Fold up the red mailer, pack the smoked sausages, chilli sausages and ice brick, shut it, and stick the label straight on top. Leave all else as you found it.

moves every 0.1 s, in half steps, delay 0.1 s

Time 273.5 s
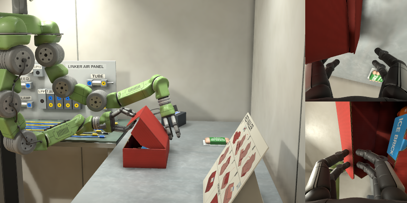C510 R476591658599493491507600499015t518476645i518507644m482508644r482477645e369599601 L524614677529594481509518598091t519553647i518446646m482447647r482553647e431576695

R479478499504500536500t500499500i500503501m500503501r500499500
R480476501504500536500t500498500i500503501m500503501r500499500 Li500499500
R482474500504500534500
R484472500504500534500 Li500499500
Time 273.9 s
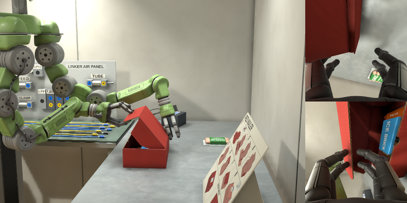C510 R471587657597522492478597502020t518474646i518510646m482511646r482474646e369595602 L523614676529594481509518598091t519553647i518446646m482447647r482553647e431576695

R488468501504500536500
R492466500502500536500m500501500
R496464501502500534500t500493501i500522501m500521501r500494501 Li500500501
R500462500504500534500t500501501i500515501m500513501r500501501
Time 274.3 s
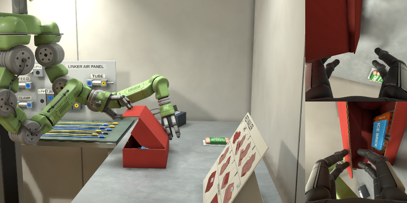C510 R469581657588547493453588504022t518473646i518511646m482513646r482474646e375589609 L523614676529594481509518598090t519553647i518446646m482447647r482553647e431576695

R506460499504500534500t500497500i500517500m500516500r500496500
R514456497502500534500t500496500i500511500m500510500r500495500
R520456497502500536500i500508500 Li500500499
R526454496504500536500
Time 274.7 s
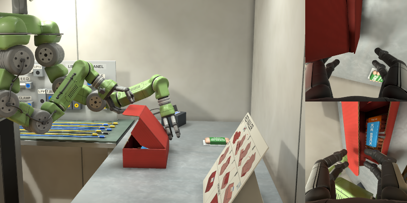C510 R471573657573568494432573505047t518468646i518531647m482531647r482469647e386577619 L523614676529594480509518598090t519553647i518446647m482447647r482553647e431576695

R522462497504500526500 Li500500499
R510480498501500512500
hold
hold
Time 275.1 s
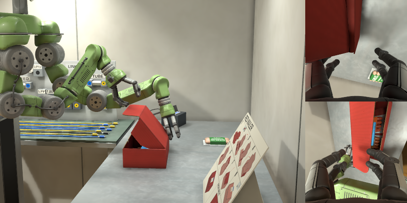C510 R475568657561579495421561506052t518466647i518534647m482534647r482467647e393569622 L523614676529594480509518598090t519553647i518447646m482447647r482553647e431576695

hold
hold
R505490495501500498500 Li500500501
R513484493501500496500
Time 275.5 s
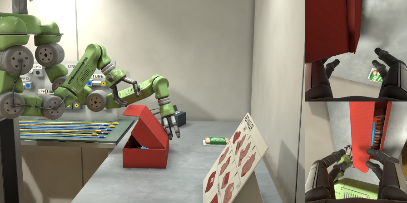C510 R475567657561579495421562506052t518466647i518534647m482534647r482467647e393569622 L523614676529594481509518598090t519553647i518447646m482447647r482553647e431576695

R521502495500500502500
R526524496501500512500 Li500501500
R510538498502500518500
R488544501503500520500
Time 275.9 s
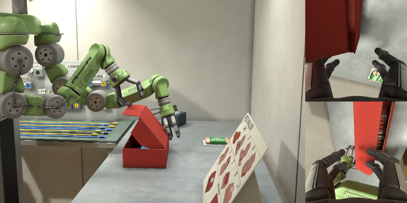C510 R479568656559581495420559506052t518466647i518534647m482534647r482466647e397568623 L523614676529594481509518598090t519553647i518447647m482447647r482553647e431576695

R476546502503500520500
R473546500503500520500m500501500
R477550499502500518500
R485550499502500516500
